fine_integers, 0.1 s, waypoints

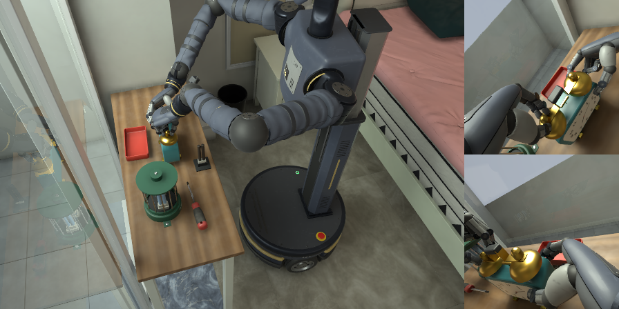R 567 -68 88, -9 88 -46, 99 10 0, 52, tips 15 13 124, 24 80 126, 7 80 125, -10 43 56, -22 42 51. L 556 50 154, 0 0 -100, -94 35 0, 13, tips 15 -32 125, 24 -60 126, 6 -61 125, -10 -42 56, -22 -42 51. Base. Camera 517 990 1124, -13 -63 -77, -98 18 1
56691,-6803,8837,-14625,-16169,-8839,5217,1545,1313,12437,2374,8037,12557,681,8023,12502,-991,4284,5616,-2190,4180,5084,55601,5019,15419,17950,-25742,-3,1344,1502,-3232,12492,2445,-6048,12576,626,-6105,12548,-974,-4204,5562,-2186,-4167,5067,0,0,0

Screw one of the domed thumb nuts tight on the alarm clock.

56668,-6821,8776,-14578,-16193,-8749,3842,1464,4291,11789,2292,6712,12424,581,6448,12111,-1002,4307,5611,-2155,4182,5074,55653,4981,15438,25401,-18368,31,2146,1517,-2911,12467,2445,-6548,12576,627,-6428,12555,-974,-4104,6162,-2186,-4067,5367,21,-2,0
